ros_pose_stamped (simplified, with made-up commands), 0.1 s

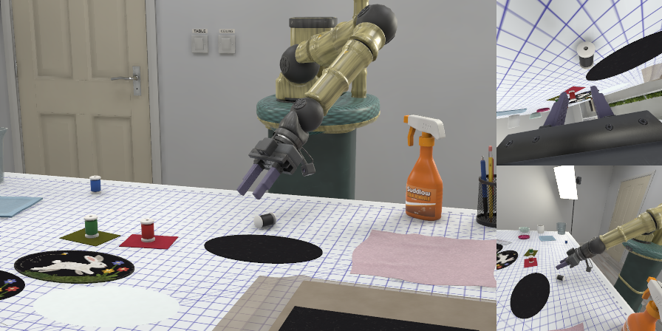R 693 60 77, 66 -37 -65, 52 85 4, 43. Camera 2084 533 470, -92 -32 -22, -32 95 -1
pose: {position: {x: 0.6929, y: 0.0603, z: 0.0769}, orientation: {x: 0.255, y: 0.872, z: -0.095, w: 0.408}}
gripper: {position: 0.0426}

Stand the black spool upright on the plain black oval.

pose: {position: {x: 0.6793, y: 0.0914, z: 0.0739}, orientation: {x: 0.262, y: 0.879, z: -0.091, w: 0.388}}
